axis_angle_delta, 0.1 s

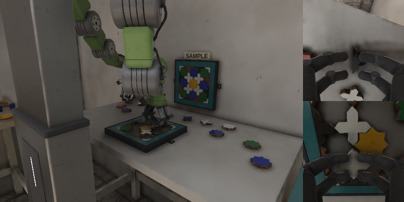R 308 -37 36, 0 0 -100, -1 100 0, 12, tips 18 -14 130, 18 14 130, -18 14 130, -18 -14 130. L 551 432 17, 0 0 -100, 96 28 0, 17, tips 18 16 131, 18 -17 131, -18 -17 131, -18 16 131. Base. Camera -310 -590 362, 70 66 -25, 68 -73 -1

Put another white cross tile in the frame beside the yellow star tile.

right position: 0.0 0.0 -0.4; gripper: 0.0; thumb: 0.0 0.9 -0.6; index: 0.0 -1.5 -0.9; middle: 0.0 -1.5 -0.9; ring: 0.0 1.7 -1.0
left position: 0.1 0.1 -0.5; rotation: 0.47 -0.86 0.21 0.1; gripper: 1.7; thumb: 0.0 0.0 0.0; index: 0.0 0.0 0.0; middle: 0.0 0.0 0.0; ring: 0.0 0.0 0.0
